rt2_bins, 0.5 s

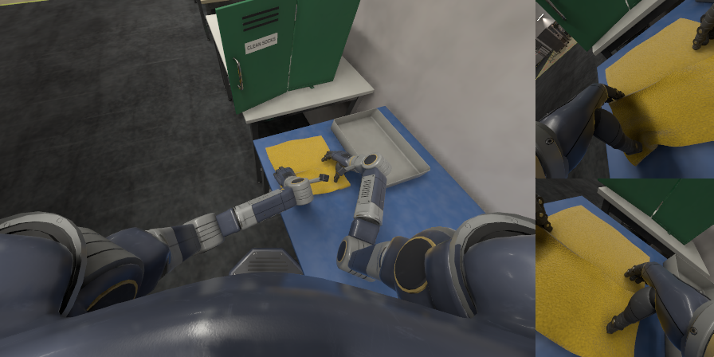R 514 -282 19, 1 11 -99, 94 33 5, 96, tips 15 -12 123, 21 102 125, 4 103 125, -12 103 121, -28 103 103. L 439 -90 19, 6 -7 -100, -94 -33 -3, 96, tips 16 8 123, 21 -104 125, 4 -106 125, -13 -107 121, -28 -104 102. Base. Head 0 62. Camera 96 0 715, 47 0 -88, 0 -100 0

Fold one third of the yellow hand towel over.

0 130 128 128 127 129 128 20 128 129 128 128 129 128 128 129 128 128 129 128 128 129 127 128 128 128 128 128 128 0 128 128 128 128 128 128 128 128 128 128 128 128 128 128 128 128 128 128 128 128
